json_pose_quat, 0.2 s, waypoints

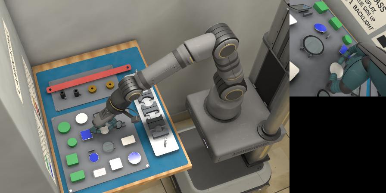R 542 22 829, -1 0 -100, 100 0 -1, 15, tips 14 20 90, 14 58 91, 5 37 55. Base. Camera 614 655 1980, -18 -52 -83, -94 33 0
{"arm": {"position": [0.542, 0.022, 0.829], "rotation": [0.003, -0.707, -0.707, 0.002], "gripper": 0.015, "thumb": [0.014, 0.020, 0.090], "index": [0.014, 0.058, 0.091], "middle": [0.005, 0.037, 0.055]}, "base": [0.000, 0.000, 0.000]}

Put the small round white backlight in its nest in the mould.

{"arm": {"position": [0.537, 0.023, 0.850], "gripper": 0.000, "thumb": [0.014, 0.023, 0.089], "index": [0.014, 0.055, 0.090]}}
